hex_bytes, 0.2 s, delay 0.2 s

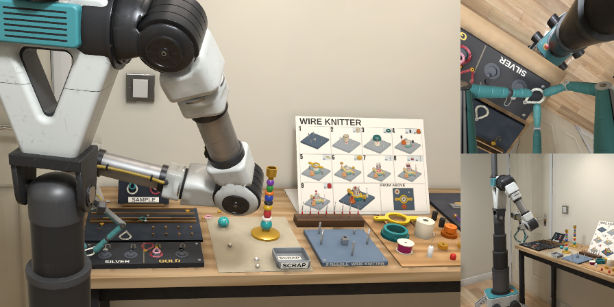R -292 713 1190, 4 100 1, -98 4 -18, 25, tips 0 -18 167, 17 9 168, -17 10 167. Base. Camera 720, 2 33 94, 100 -7 0

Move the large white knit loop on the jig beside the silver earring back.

80675180F7FC7EB5D0F11800800800800800800800800800800800800
